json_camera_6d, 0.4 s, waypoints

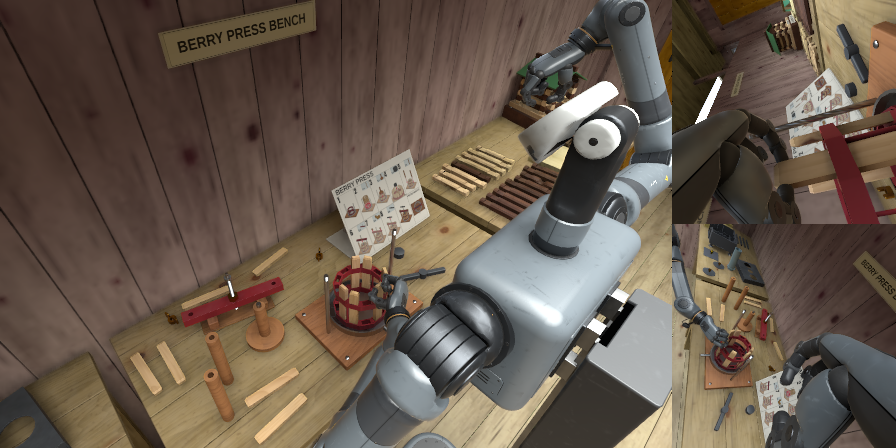R 489 -289 953, 1 75 66, -100 4 -3, 16, tips 17 24 107, 26 69 109, 6 44 75, -13 41 67. L 117 171 1116, -62 -27 74, -69 63 -34, 10, tips 17 -27 108, 25 -63 109, 6 -45 63, -14 -43 56. Base. Camera 1057, -1 -75 -66
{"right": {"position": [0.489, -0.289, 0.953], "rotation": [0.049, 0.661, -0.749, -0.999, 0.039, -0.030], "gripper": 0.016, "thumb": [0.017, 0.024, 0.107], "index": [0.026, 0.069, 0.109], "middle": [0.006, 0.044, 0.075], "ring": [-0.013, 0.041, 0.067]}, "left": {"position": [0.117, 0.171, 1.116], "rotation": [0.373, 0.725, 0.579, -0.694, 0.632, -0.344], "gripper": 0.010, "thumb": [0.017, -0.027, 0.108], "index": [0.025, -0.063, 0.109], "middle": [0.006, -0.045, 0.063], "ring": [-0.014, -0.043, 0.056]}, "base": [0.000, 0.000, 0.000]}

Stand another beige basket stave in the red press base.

{"right": {"position": [0.489, -0.289, 0.954], "rotation": [0.048, 0.661, -0.749, -0.999, 0.039, -0.030], "gripper": 0.016, "thumb": [0.017, 0.024, 0.107], "index": [0.026, 0.068, 0.109], "middle": [0.006, 0.044, 0.075], "ring": [-0.013, 0.041, 0.066]}, "left": {"position": [0.118, 0.181, 1.125], "rotation": [0.374, 0.724, 0.580, -0.694, 0.633, -0.344], "gripper": 0.000, "thumb": [0.019, -0.035, 0.105], "index": [0.025, -0.055, 0.105], "middle": [0.006, -0.045, 0.063], "ring": [-0.013, -0.043, 0.056]}, "base": [0.000, 0.000, 0.000]}
